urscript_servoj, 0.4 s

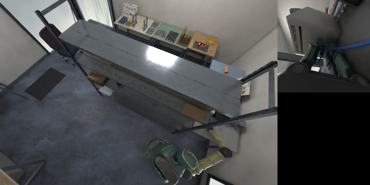R joints 127 5 16 95 128 -52 106, 940 51 37, 66 74 -8, -7 -5 -100, 25. Torso joints 417. Base. Camera -221 441 1776, 26 33 -91, 80 -60 2
servoj([2.2091, 0.0845, 0.2829, 1.6621, 2.2262, -0.9027, 1.8430])
rq_move(198)
set_torso([0.417])
set_base([0.000, 0.000, 0.0000])

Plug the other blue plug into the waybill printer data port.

servoj([2.2622, 0.1222, 0.2535, 1.7482, 2.2078, -0.9348, 1.8330])
rq_move(177)
